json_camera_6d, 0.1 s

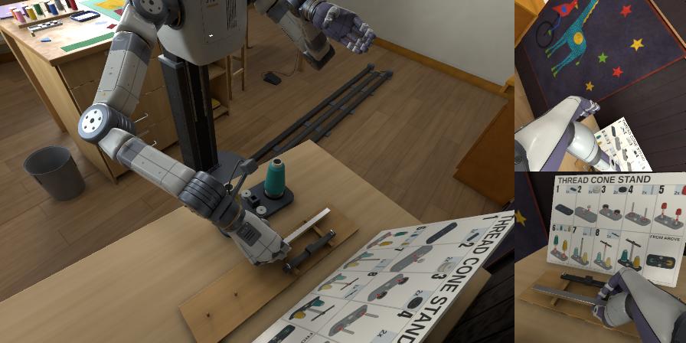R 58 163 634, 48 36 80, 57 56 -60, 0, tips 15 36 124, 16 56 125, 7 44 67, -10 40 59, -21 40 54. L 219 -336 675, -4 74 -67, -97 -19 -15, 96, tips 15 12 123, 21 -106 124, 4 -106 125, -13 -107 122, -28 -104 102. Base. Camera 601, 2 -69 -73
{"right": {"position": [0.058, 0.163, 0.634], "rotation": [0.665, -0.744, -0.067, 0.569, 0.562, -0.600], "gripper": 0.000, "thumb": [0.015, 0.036, 0.124], "index": [0.016, 0.056, 0.125], "middle": [0.007, 0.044, 0.067], "ring": [-0.010, 0.040, 0.059], "little": [-0.021, 0.040, 0.054]}, "left": {"position": [0.219, -0.336, 0.675], "rotation": [0.243, -0.646, -0.724, -0.969, -0.194, -0.152], "gripper": 0.096, "thumb": [0.015, 0.012, 0.123], "index": [0.021, -0.106, 0.124], "middle": [0.004, -0.106, 0.125], "ring": [-0.013, -0.107, 0.122], "little": [-0.028, -0.104, 0.102]}, "base": [0.000, 0.000, 0.000]}

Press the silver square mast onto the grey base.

{"right": {"position": [0.058, 0.161, 0.632], "rotation": [0.665, -0.744, -0.067, 0.569, 0.562, -0.600], "gripper": 0.001, "thumb": [0.019, 0.066, 0.110], "index": [0.022, 0.027, 0.110], "middle": [0.007, 0.044, 0.065], "ring": [-0.010, 0.040, 0.058], "little": [-0.021, 0.041, 0.052]}, "left": {"position": [0.219, -0.336, 0.675], "rotation": [0.243, -0.646, -0.724, -0.969, -0.194, -0.152], "gripper": 0.096, "thumb": [0.015, 0.012, 0.123], "index": [0.021, -0.106, 0.124], "middle": [0.004, -0.106, 0.125], "ring": [-0.013, -0.107, 0.122], "little": [-0.028, -0.104, 0.102]}, "base": [0.000, 0.000, 0.000]}
